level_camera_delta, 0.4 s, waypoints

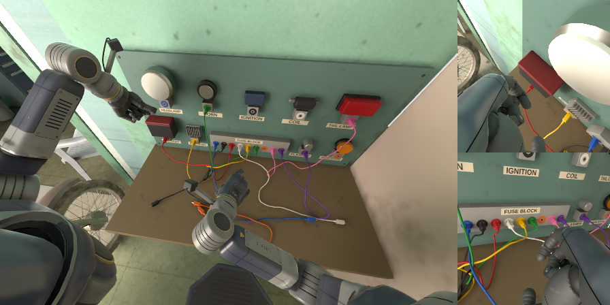R -5 502 288, -21 83 51, 70 -24 67, 25, tips 17 20 106, 16 75 107, 6 44 74, -10 40 66, -21 39 59. L -256 346 466, 66 74 14, 68 -50 -53, 25, tips 16 -19 106, 17 -75 108, 6 -44 74, -10 -40 66, -21 -40 59. Base. Camera 655, 0 76 65, 100 0 0

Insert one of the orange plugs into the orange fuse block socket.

R415623447483497517501t500499500i500501500m500500501r500500499l500500499 L500500500500500500501t500500500i500500500m500500500r500500499l500500500 B500500500
